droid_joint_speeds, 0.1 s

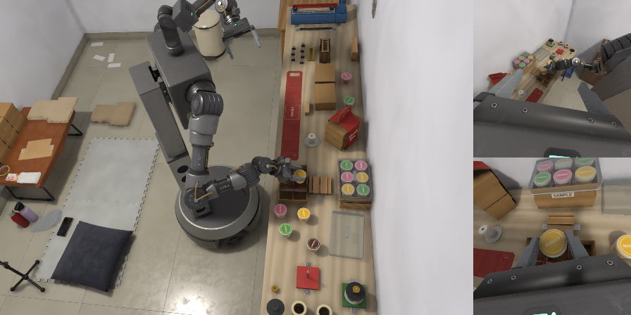R joints -37 26 27 130 -25 -45 -130, 355 -483 932, 76 -21 -61, -26 -97 0, 53. L joints 101 14 -52 133 -61 1 -57, 311 -98 1378, -3 -87 -50, -99 10 -11, 110. Torso joints 847. Camera -107 -1326 2461, 13 57 -81, 91 -39 -13

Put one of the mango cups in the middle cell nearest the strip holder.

[0.03, -0.09, -0.02, -0.08, 0.06, 0.06, -0.16, 0.55, 0.00, 0.00, 0.00, 0.00, 0.00, 0.00, 0.00, 0.00, -0.001]
